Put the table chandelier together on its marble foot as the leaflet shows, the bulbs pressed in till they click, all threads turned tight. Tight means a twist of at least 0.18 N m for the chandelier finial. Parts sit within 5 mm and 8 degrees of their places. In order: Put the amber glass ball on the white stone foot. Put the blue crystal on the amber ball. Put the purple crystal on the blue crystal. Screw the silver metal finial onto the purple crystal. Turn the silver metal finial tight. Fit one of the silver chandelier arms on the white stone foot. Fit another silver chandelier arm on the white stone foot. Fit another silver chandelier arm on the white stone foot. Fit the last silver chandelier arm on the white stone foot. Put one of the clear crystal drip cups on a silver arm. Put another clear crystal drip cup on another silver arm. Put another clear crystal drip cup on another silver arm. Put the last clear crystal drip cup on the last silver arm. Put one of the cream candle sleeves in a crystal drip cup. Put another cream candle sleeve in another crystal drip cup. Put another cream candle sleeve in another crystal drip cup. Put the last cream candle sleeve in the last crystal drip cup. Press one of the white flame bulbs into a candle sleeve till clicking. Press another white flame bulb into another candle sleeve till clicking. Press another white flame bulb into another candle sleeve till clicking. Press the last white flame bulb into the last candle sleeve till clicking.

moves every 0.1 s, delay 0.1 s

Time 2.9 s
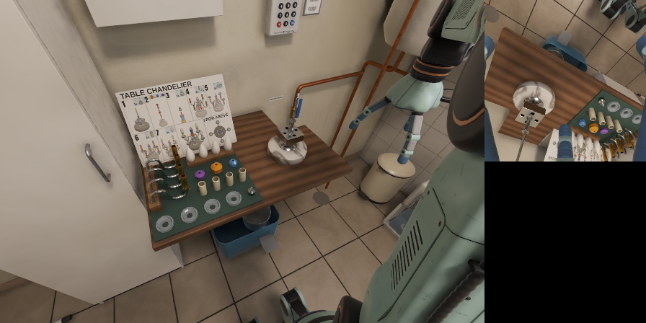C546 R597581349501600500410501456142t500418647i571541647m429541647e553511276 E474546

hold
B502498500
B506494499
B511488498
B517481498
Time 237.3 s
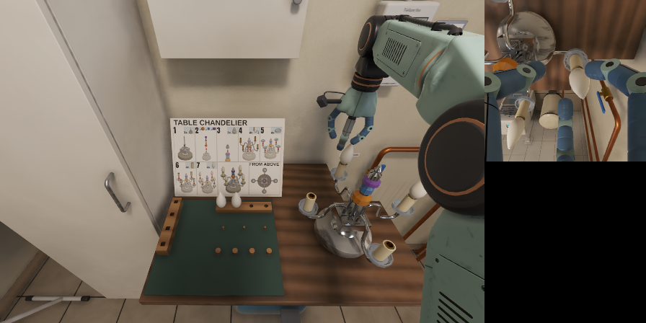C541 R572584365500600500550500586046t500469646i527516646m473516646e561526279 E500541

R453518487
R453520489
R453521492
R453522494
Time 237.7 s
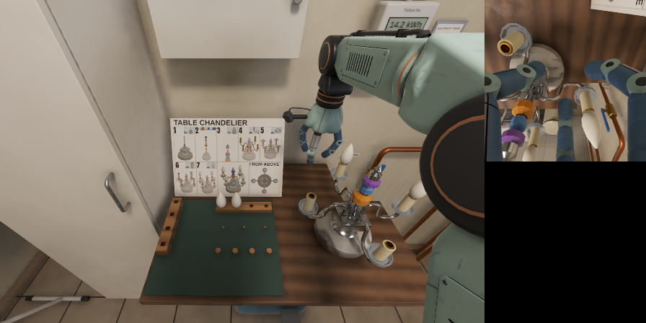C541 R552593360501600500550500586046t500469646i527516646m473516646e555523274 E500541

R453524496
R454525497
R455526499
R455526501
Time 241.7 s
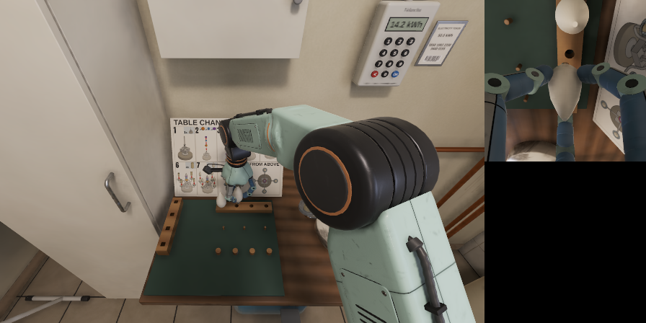C541 R505630359500600501550499587029t500477646i519511646m480511646e537534285 E500541

R529465467t500516493i481488489m518489490
R532470465t500517492i479487488m520488489
R534472466
R537474467
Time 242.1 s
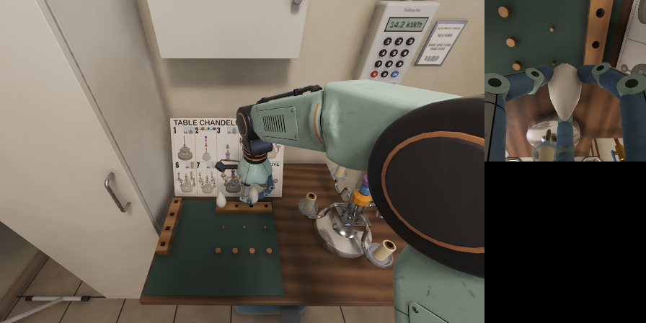C541 R518616344500600502550498587029t500478646i519511646m480511646e547521269 E500541

R539476466t500517492
R540477467
R541478468
R543479470
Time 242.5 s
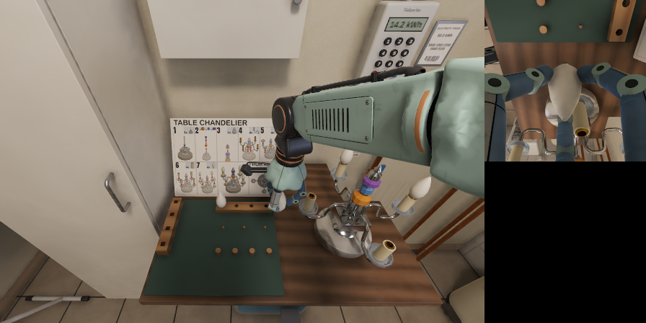C541 R535606329500600502550499587029t500478646i519511646m480511646e555513250 E500541

R545480471500500499500
R545481472
R547481473
R548482475
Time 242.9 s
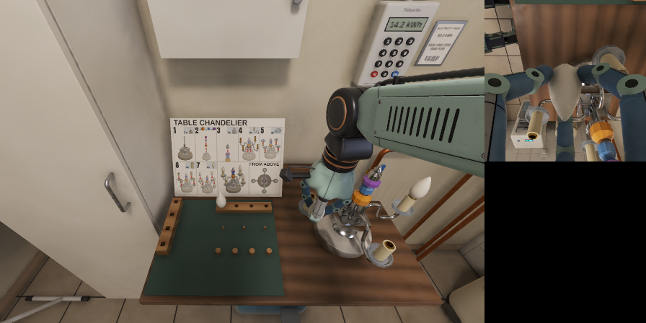C541 R555597317500600502550498587029t500478646i519511646m480511646e558510233 E500541

R548484477
R550486478
R550489480i480486488
R544493485
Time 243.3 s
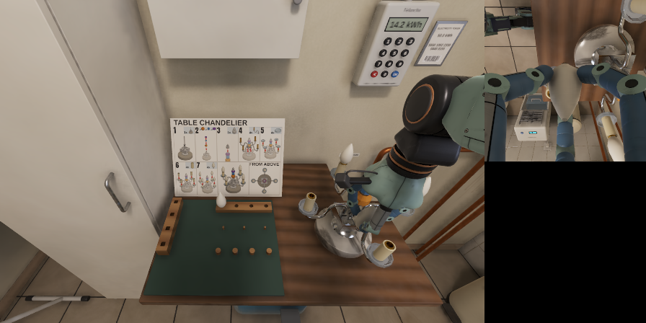C541 R576591307500600502550498587029t500478646i519511646m480511646e553510225 E500541

R534497489500500499500
R524501493
R516504496
R509505499
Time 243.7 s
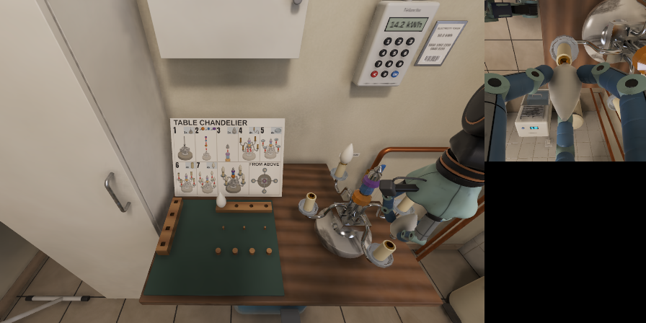C541 R587591303500600502550498587029t500478646i519511646m480511646e550510226 E500541

R505505500
R502504500
hold
hold
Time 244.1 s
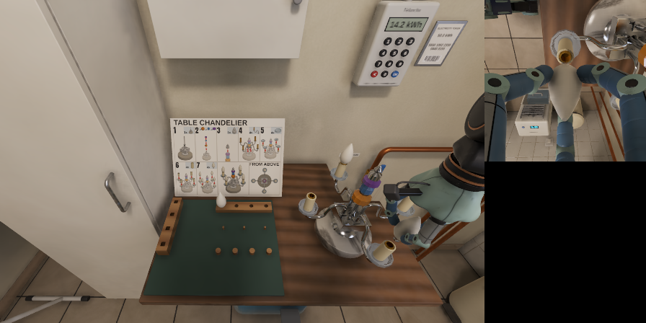C541 R588593303501600502550498587029t500478646i519511646m481511646e550510227 E500541

R500500500
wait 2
R500505501
R500509501
R500512501
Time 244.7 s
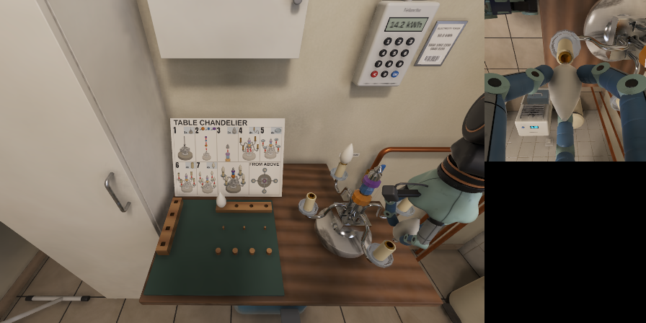C541 R588595303501600502550498587029t500478646i519511646m481511646e551510227 E500541

R499512500
R499511500
R500510500
R500506500
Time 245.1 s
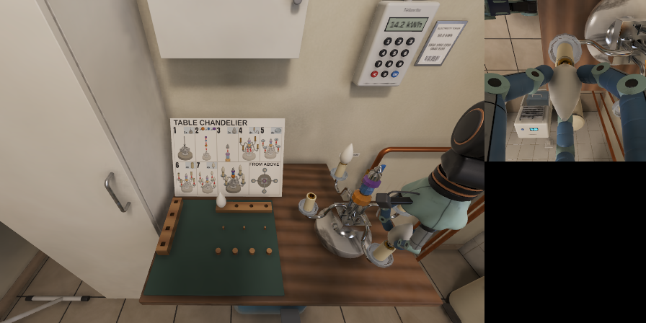C541 R588600303501600502550498587029t500478646i519511646m481511646e552510229 E500541

R500502500
hold
hold
R500503500
R500506500500500501500
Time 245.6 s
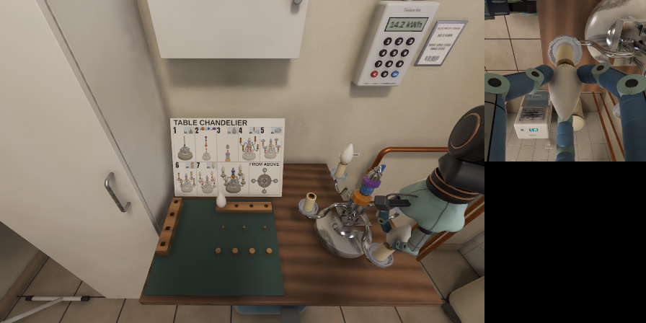C541 R588601303501600502550498587029t500478646i519511646m481511646e552510229 E500541

R500508500
R500508499
R500509499501500500500
R500510500
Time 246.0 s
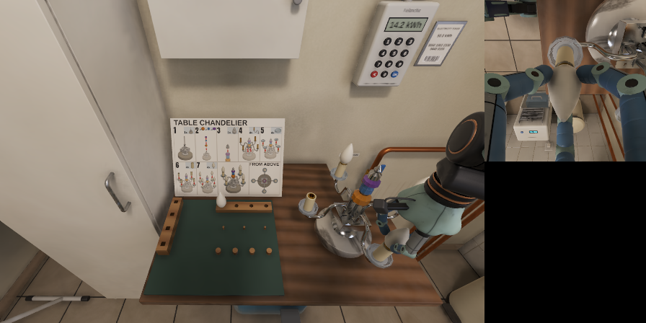C541 R588603303500600503550498586028t500477646i519510645m481511645e552510230 E500541

R500510501
R500510501500500500500i479489488m520489489
hold
R500508502
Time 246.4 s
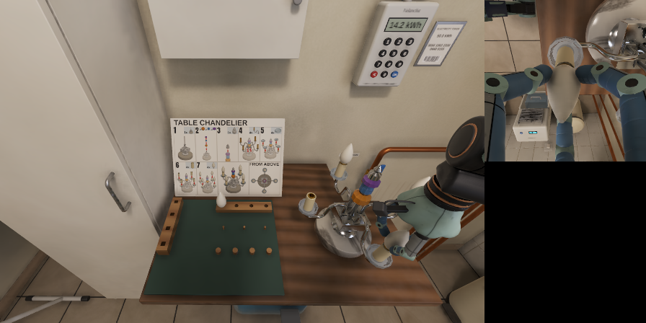C541 R588604303500600503550497586028t500477646i518510645m481510645e552510230 E500541

R500504502
R500499503499500500500
R500496503
R500495502499500500500
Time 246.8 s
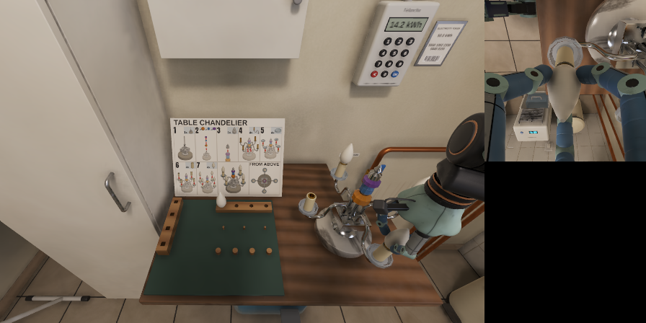C541 R588602303500600502550498586029t500477646i519511645m481511645e552510230 E500541

R500496500
hold
hold
hold
R500501501499500500500
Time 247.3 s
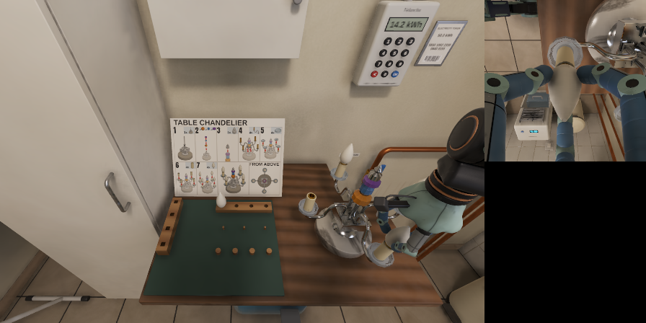C541 R588602303500600502550499586029t500477646i519511645m481511645e552510230 E500541

R500503502t500513494i483490491m516491492
Rt500505499i494497498m506497498
Rt500499500i501501500m499501500
Rt500498500i503502500m498502500
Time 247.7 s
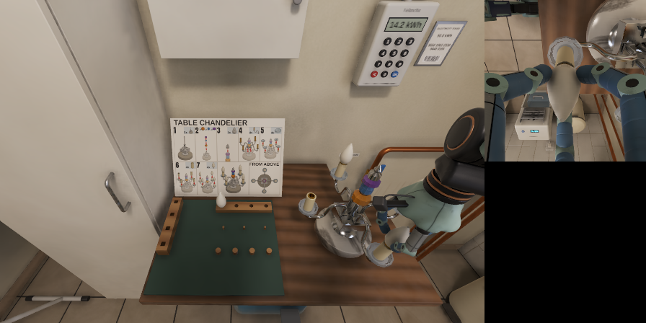C541 R588602304500600501550500587030t500476646i519511645m480511645e552510231 E500541

Rt500497499i504503500m497503500
R500502501
hold
hold
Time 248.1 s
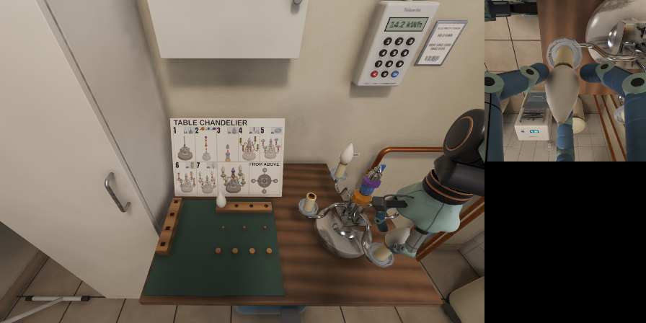C541 R588603304500600501550500587038t500473646i523513646m477513645e553510231 E500541

R500498500
R501488500t500499500i501501500m499500500
R501476500t500498501i502501501m499501501
R500465500t500499501
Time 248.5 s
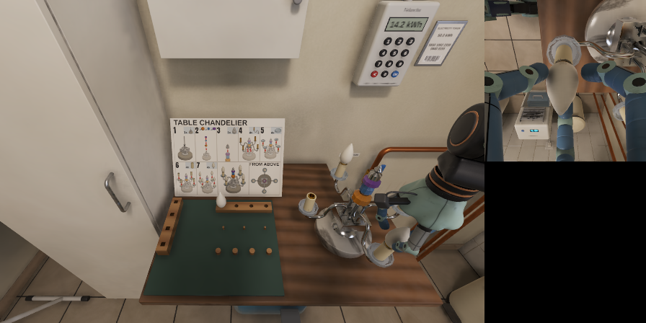C541 R588597304500600501550499587040t500472646i524514646m476514646e552510229 E500541

R498461501t500498501i503501501m498501501
R488467506m498501500
R477479513t500498500i502501500m498501500
R466491520
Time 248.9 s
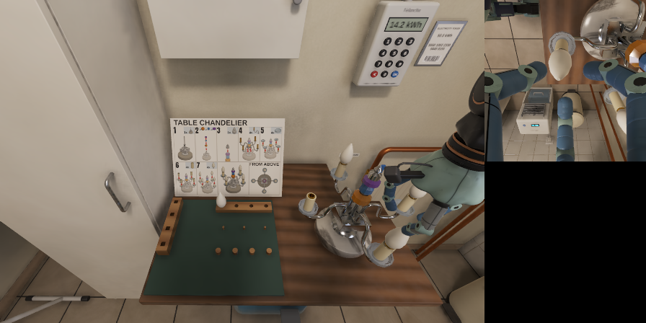C541 R583583307500600501550499586044t500470647i526515647m474515646e552510227 E500541

R459501524
R456508526
R456511526500500501500
R455514526
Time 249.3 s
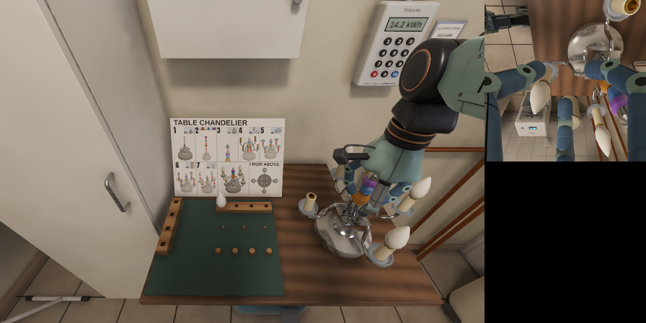C541 R565585318501600500550499586046t500469646i527515646m473515646e557510233 E500541

R455516525
R456516525
R456517525
R457519525
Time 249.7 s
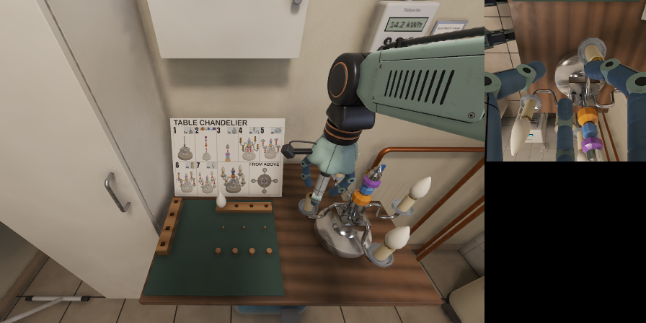C541 R546592329500600500550500586046t500469646i527515646m473515646e557512245 E500541

R457520525
R457520525
R458520525
R458521525500500500500
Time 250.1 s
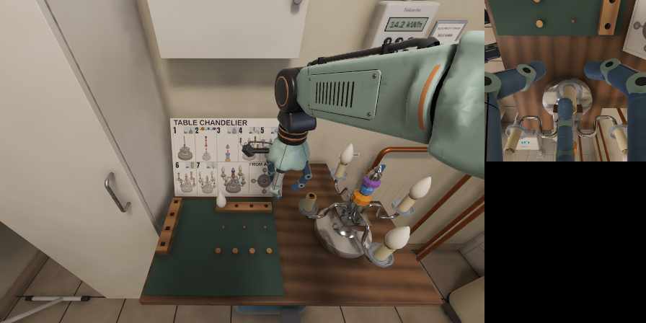C541 R527600340500600500550500586046t500469646i527515646m473515646e552516260 E500541

R458522524
R458523524
R459523524
R459524524
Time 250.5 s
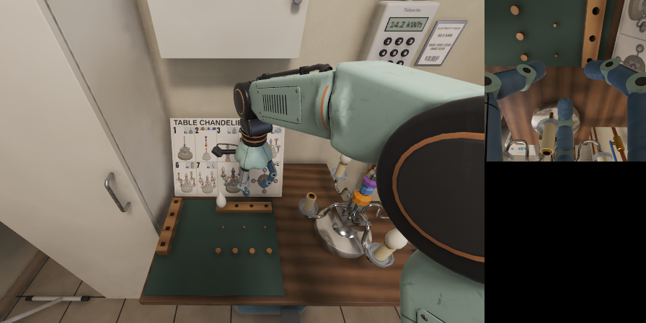C541 R509609351501600500550500586046t500469646i527515646m473515646e542525275 E500541

R460526524
R461528523
R464529521
R474525515
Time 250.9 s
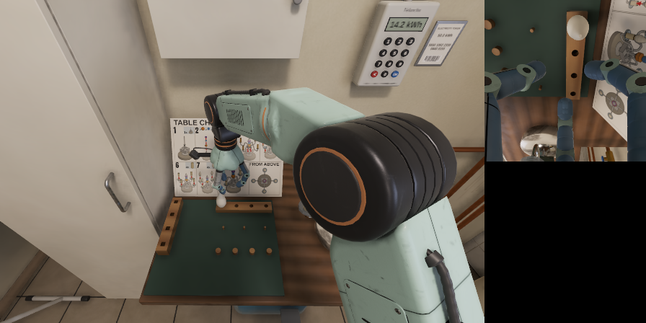C541 R492621360501600500550500586046t500469646i527515646m473515646e531537287 E500541

R485520510
R493513505
R498507502
hold
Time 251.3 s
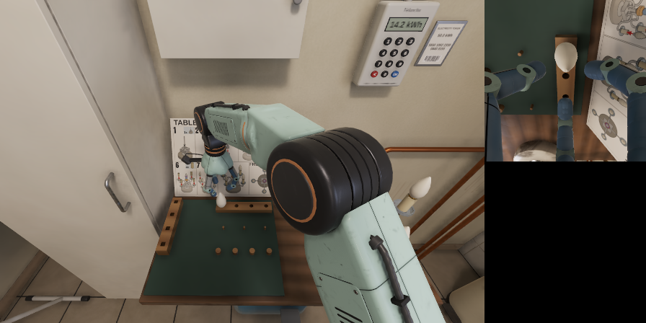C541 R488627363500600500550500586046t500469646i527515646m473515646e528542290 E500541

R500501500
hold
hold
R501510500
R501520500
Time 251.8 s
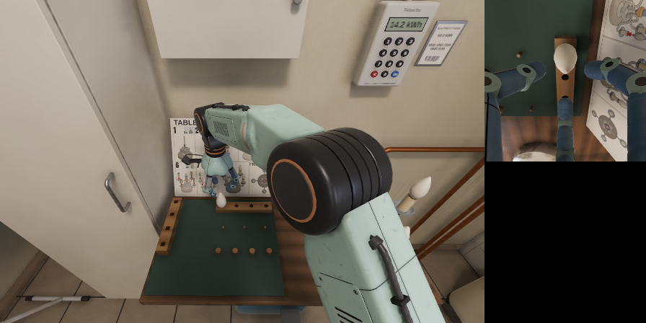C541 R488628363500600501550499586046t500469646i527515646m473515646e528542291 E500541

R500528500
R500531500
R500528500
R500523500
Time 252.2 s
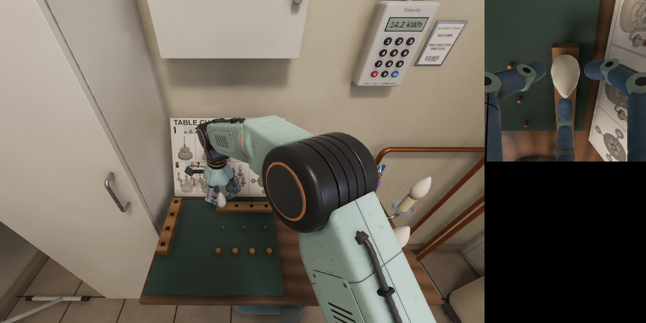C541 R488641363500600500550500586046t500469646i527515646m473515646e527546293 E500541

R500513500
hold
hold
R500500500t500505500i496498500m504498500
hold
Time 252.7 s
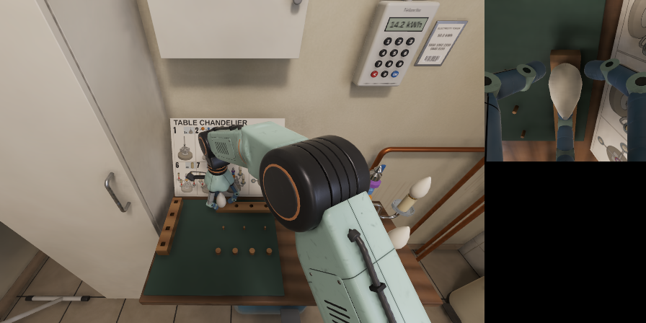C541 R488644363500600500550500586046t500469646i527515646m473515646e526547294 E500541

Ri496498500m504498500
Rt500505500i496498500m504498500
Rt500505500i496498500m504498500
Ri496498500m504498500
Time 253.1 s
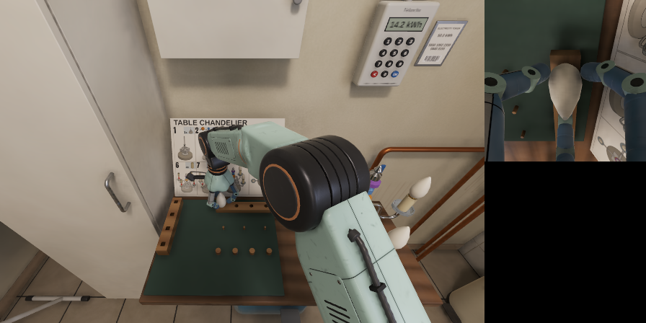C541 R488644363500600500550500586035t500475646i522513646m478513646e526547294 E500541

Rt500499500i499499500m501499500
Rt500506497i492495496m508495496
Rt500513494i483490491m516490491
Rt500519491i477487487m522487487
R500498500m521488488
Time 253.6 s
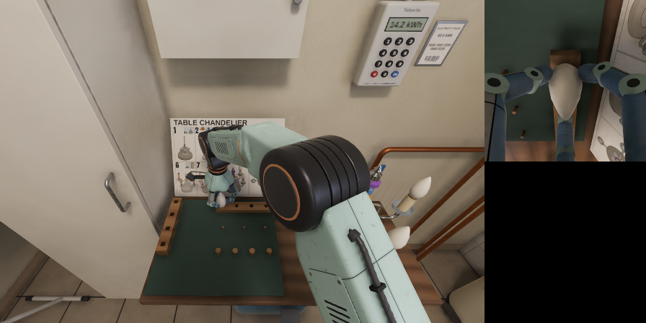C541 R488644363500600500550500586030t500477646i520511646m480511646e526547294 E500541

R500489500i479488488m521488489
R501477499
R507465497
R514457495
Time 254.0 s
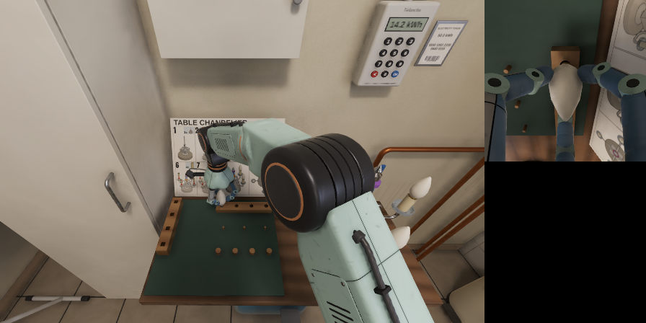C541 R488639363500600500550500586029t500478646i519511646m481511645e527545293 E500541

R524457492
R531461489500500499500
R535465488
R537467487
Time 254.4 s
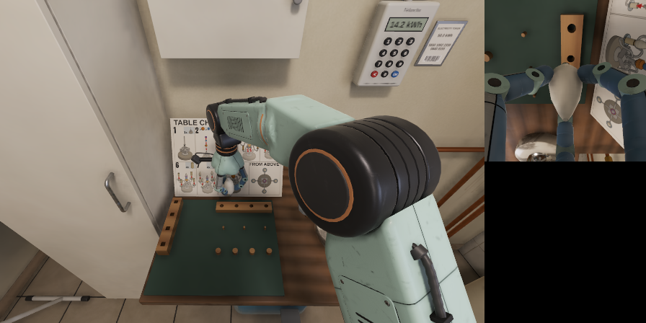C541 R499620359500600501550499586029t500478646i519511646m481511645e537532283 E500541

R539469486
R540471485
R541472485499500499500
R541474486
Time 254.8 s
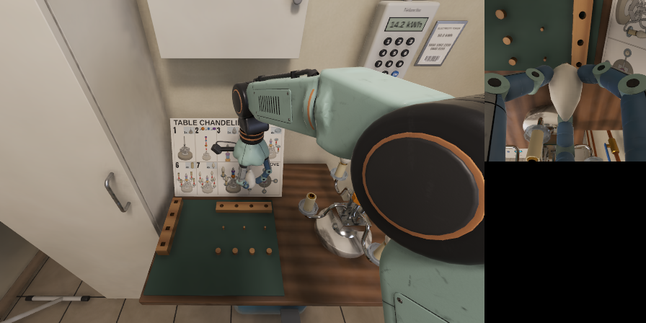C541 R517606352500600501550499586029t500478646i519511646m481511645e546522272 E500541

R542475486
R543476485
R543478484500500498500
R543481484
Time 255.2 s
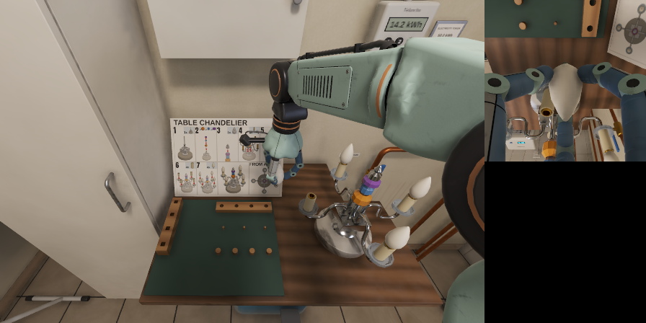C541 R535596346501600501550499586029t500478646i519511646m481511645e553517261 E500541

R538486486
R531492489
R522499493
R514503496
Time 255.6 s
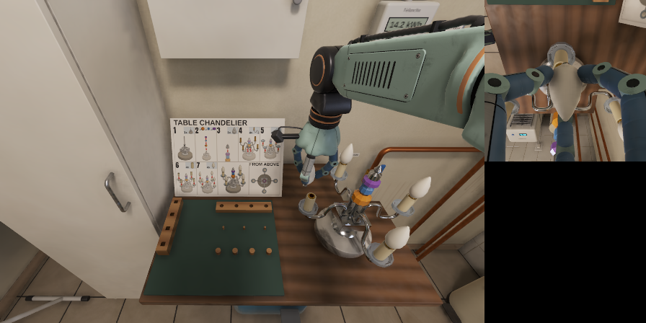C541 R550590340502600501550498586029t500478646i519511646m481511645e556514254 E500541

R507505498
R503505499
R501504499
hold
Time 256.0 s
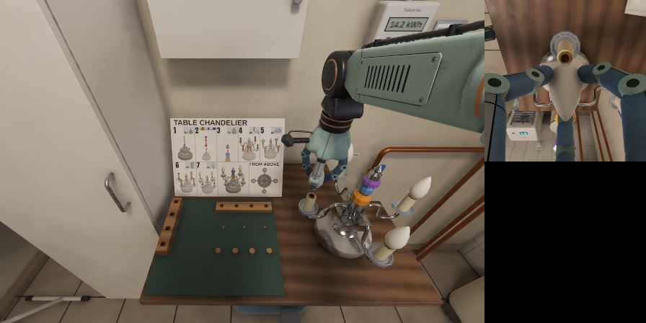C541 R553593339502600501550498586029t500478646i519511646m481511645e557514254 E500541

hold
hold
R501505501
R501510501499500501500
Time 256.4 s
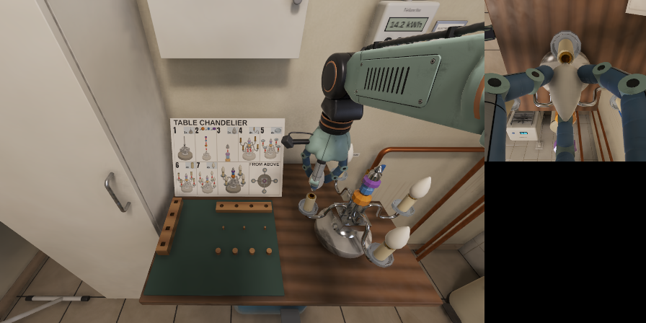C541 R554594339502600501550498586029t500478646i519511646m481511645e557514254 E500541

R501512500i480487489
R501513500
R500512500
R500510500
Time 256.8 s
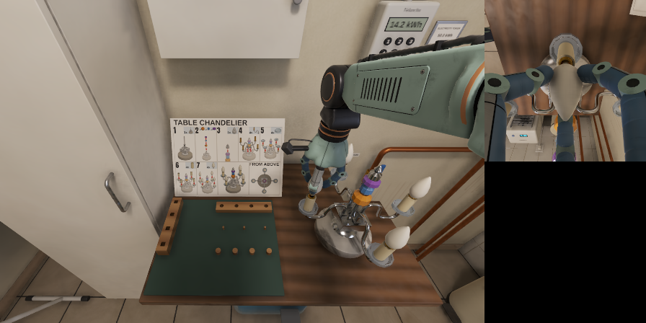C541 R554599339502600500550499586029t500478646i520511646m481511645e557514256 E500541

R500506500
hold
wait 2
R500503500
R500506500
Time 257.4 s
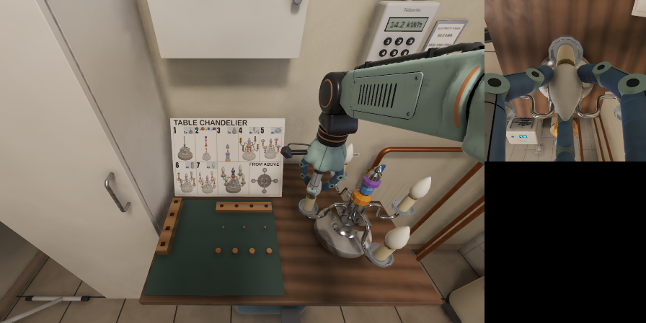C541 R554601339502600500550499586029t500478646i520511646m481511645e557515256 E500541

R500507500
R499508500500500499500
R500510500
R500511500
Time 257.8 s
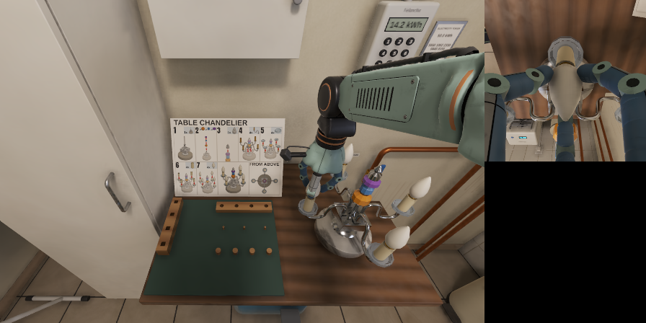C541 R554603339502600500550499586028t500478646i520511646m481511645e557515257 E500541

R500511500500500499500
R501511500i478489488
hold
R502509500
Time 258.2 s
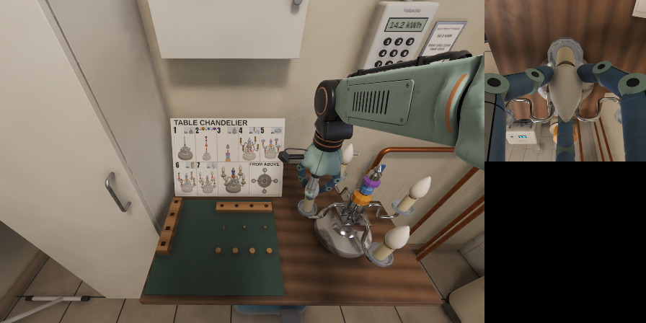C541 R553604339503600501550498586028t500478645i520511645m482511645e557515257 E500541

R503504500499500500500
R503499500499500501500
R503497501
R502496500500500501500
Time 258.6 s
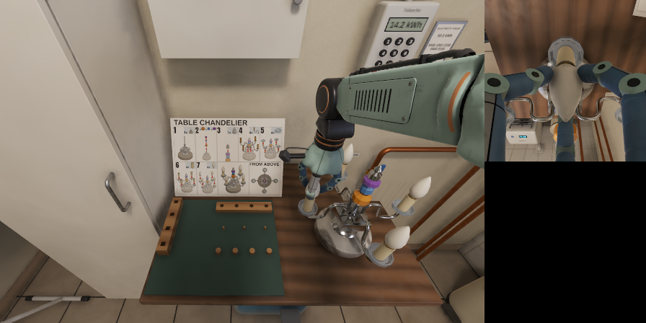C541 R554602339502600500550499586028t500478645i520511645m481511645e557515256 E500541

R501497500
hold
hold
hold
